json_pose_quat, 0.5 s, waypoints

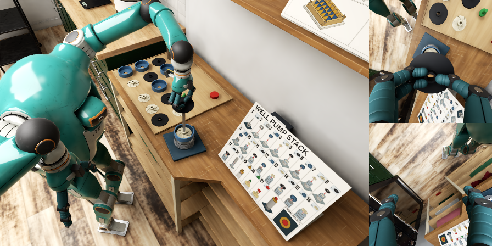R 254 -360 1135, 0 -1 -100, 0 100 -1, 126, tips 0 -75 146, 12 74 147, -12 74 147. L 478 69 1058, 1 0 -100, 58 81 0, 13, tips 0 17 129, 12 -13 131, -12 -12 131. Base. Camera 558 -613 1730, -7 66 -75, 99 10 -1
{"right": {"position": [0.254, -0.360, 1.135], "rotation": [0.000, 0.001, 1.000, -0.003], "gripper": 0.126, "thumb": [0.000, -0.075, 0.146], "index": [0.012, 0.074, 0.147], "middle": [-0.012, 0.074, 0.147]}, "left": {"position": [0.478, 0.069, 1.058], "rotation": [0.003, 0.305, 0.952, -0.001], "gripper": 0.013, "thumb": [0.000, 0.017, 0.129], "index": [0.012, -0.013, 0.131], "middle": [-0.012, -0.012, 0.131]}, "base": [0.000, 0.000, 0.000]}

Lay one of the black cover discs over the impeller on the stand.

{"left": {"position": [0.481, 0.068, 0.960], "rotation": [0.155, 0.307, 0.937, -0.069], "gripper": 0.000, "thumb": [0.000, 0.015, 0.128], "index": [0.012, -0.009, 0.128], "middle": [-0.012, -0.008, 0.129]}}
